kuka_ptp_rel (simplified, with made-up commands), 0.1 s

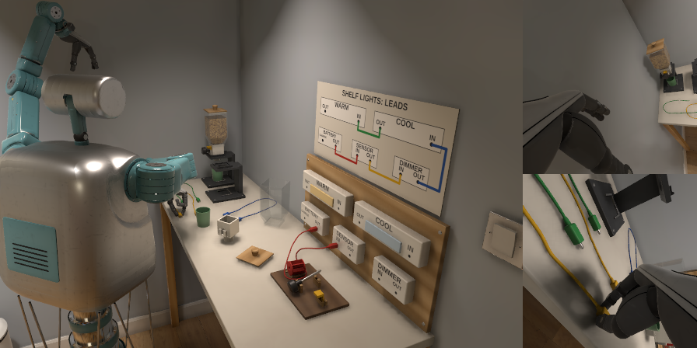R joints 88 -13 -104 55 66 -113 109, 489 -32 16, -33 -27 -91, 63 -77 0, 1, tips 15 36 124, 18 58 126, 6 44 67. L joints 146 33 -70 46 78 -115 12, 479 342 585, 0 0 -100, -100 0 0, 96, tips 15 12 123, 21 -106 124, 4 -106 125. Torso joints 291. Base. Camera -744 -841 706, 88 32 -34, 34 -94 0

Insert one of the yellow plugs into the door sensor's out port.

R: PTP_REL {A1 0.44, A2 0.43, A3 0.34, A4 0.93, A5 0.19, A6 -0.50, A7 0.24}
R: GRIP(0.0)
L: PTP_REL {A1 0.03, A2 0.06, A3 0.03, A4 0.17, A5 0.03, A6 -0.07, A7 0.11}
